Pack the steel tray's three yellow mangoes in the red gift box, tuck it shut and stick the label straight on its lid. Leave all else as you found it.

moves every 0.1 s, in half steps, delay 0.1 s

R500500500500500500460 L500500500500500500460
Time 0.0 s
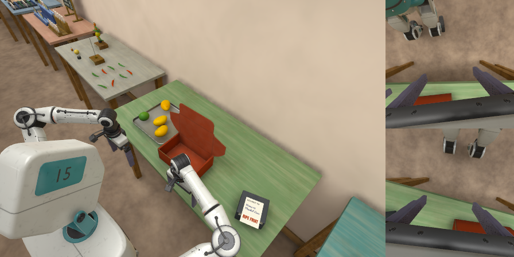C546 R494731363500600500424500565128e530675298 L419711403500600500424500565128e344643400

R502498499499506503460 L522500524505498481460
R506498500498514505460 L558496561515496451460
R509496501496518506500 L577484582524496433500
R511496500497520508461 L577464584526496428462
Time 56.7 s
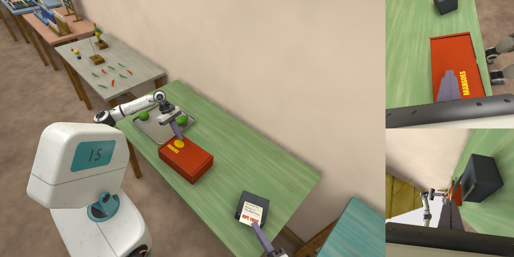C546 R568724330463507593502600494000e534690230 L488721442539585464433500426000e394682439

R434482574489508501500
R431490580492508502500
R432492582495508503500
R432498582495510503500
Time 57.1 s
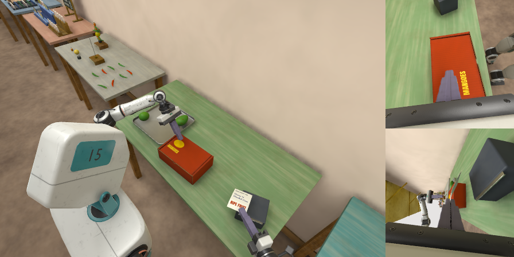C546 R554718344469513594501599487000e530689225 L488722442539585464433500426000e394682439

R431498585495510503500
R431498585496510505500e525492532 Le499500498
R432498582496510505500
R432500582495510503500
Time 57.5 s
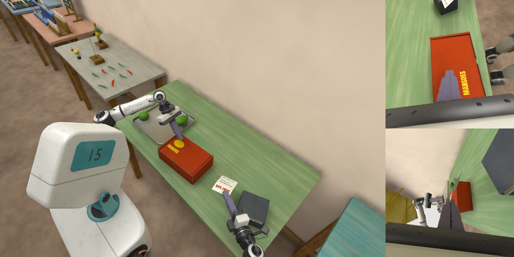C546 R537717365476516596497598483000e535687232 L488721442539585464433500426000e394682439

R430504583497510504500
R432506582500510504500
R432510582500510504500
R433510584500510504500
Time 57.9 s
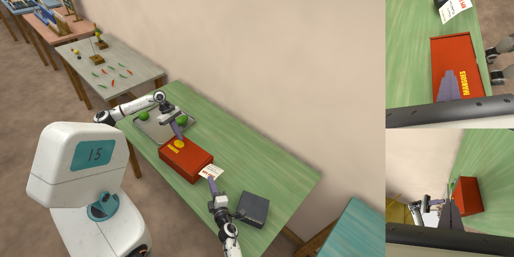C546 R523718381482517597493598482000e541691242 L488722442539585464433500426000e394682439

R433508584502510504500
R433506584502510504500
R433508584502510504500
R433508584502510504500
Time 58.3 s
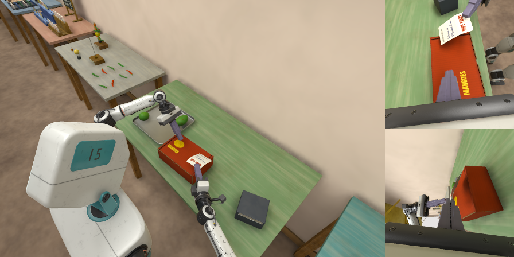C546 R508719400488516598489598483000e545706264 L488722442539585464433500426000e394682439

R447506563502508504500
R474504529
R496502506500502500500
R502500499
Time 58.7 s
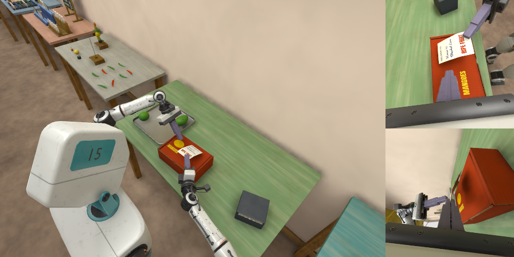C546 R497721413493515599486598484000e542716283 L488722442539585464433500426000e394682439

hold
hold
hold
R501502502
L498500501
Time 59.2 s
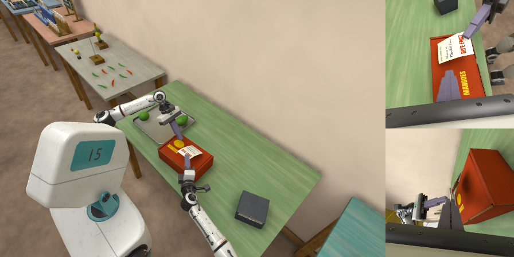C546 R497721413494515599486598484000e542716283 L488721442539585464433500426000e394682439

hold
hold
hold
R502516499 L543514478
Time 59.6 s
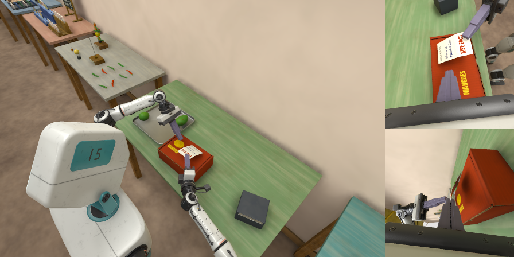C546 R497721413494515599486598484000e542716283 L488721442539585464433500426000e394682439

R503530496 L586526456
R504536495 L602534448
R504534498500498500500 L594534452
R502534499 L564538467
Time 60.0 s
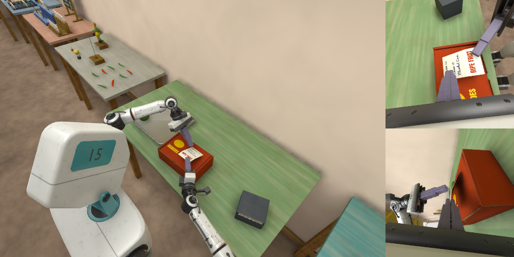C546 R498727412494515599486598484000e540720281 L506727433539585464433499426000e406684437

R501532497 L535542485
R499520498 L513536495
R500506500 L502526499
hold
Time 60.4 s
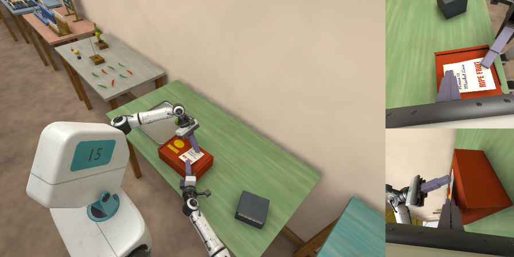C546 R498733412493515599487598484000e538724279 L513735430540585464433500426000e414688435

L498510501
hold
hold
R500500500500498500512
hold
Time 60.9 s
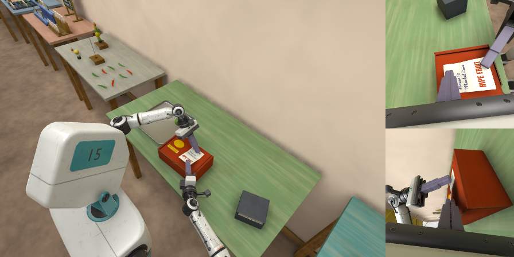C546 R498732412493515599486598484000e538724280 L513735430540584464433500426000e414688435

hold
hold
R500500500
hold
